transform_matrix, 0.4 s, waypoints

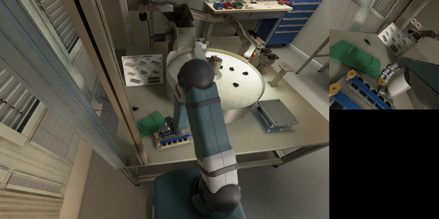R 477 104 130, 9 3 -100, 98 19 10, 18, tips 15 31 124, 24 64 125, 7 63 125. Base. Camera 15 167 919, 62 -5 -79, -8 -100 0
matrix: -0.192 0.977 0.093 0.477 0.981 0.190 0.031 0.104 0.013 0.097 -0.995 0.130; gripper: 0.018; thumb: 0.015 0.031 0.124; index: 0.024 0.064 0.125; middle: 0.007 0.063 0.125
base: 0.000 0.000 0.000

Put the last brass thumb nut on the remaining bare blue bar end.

matrix: 0.148 0.985 0.088 0.455 0.989 -0.148 0.000 -0.037 0.012 0.087 -0.996 0.115; gripper: 0.004; thumb: 0.016 0.042 0.120; index: 0.023 0.058 0.123; middle: 0.006 0.058 0.123
